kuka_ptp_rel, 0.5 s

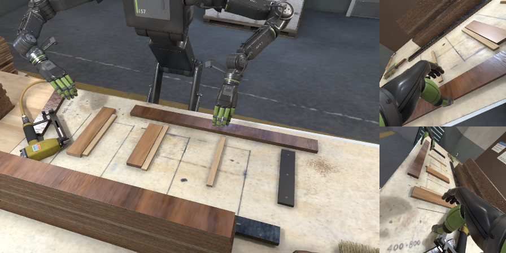R joints 59 61 -67 91 114 -56 -58, 483 -231 130, 4 17 -98, 30 94 17, 78, tips 15 0 124, 21 93 125, 4 93 125, -12 93 121, -28 95 107. L joints -34 78 7 121 40 -37 48, 387 374 67, 6 -9 -99, -100 0 -6, 72, tips 15 -3 125, 21 -90 126, 4 -90 125, -12 -90 122, -27 -89 109. Torso joints 435. Camera 1214 496 785, -70 -20 -68, -28 96 0

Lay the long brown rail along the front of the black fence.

R: GRIP(78.2)
L: PTP_REL {A1 1.22, A2 -1.54, A3 -2.98, A4 -1.74, A5 -1.65, A6 1.75, A7 -0.73}
L: GRIP(72.2)
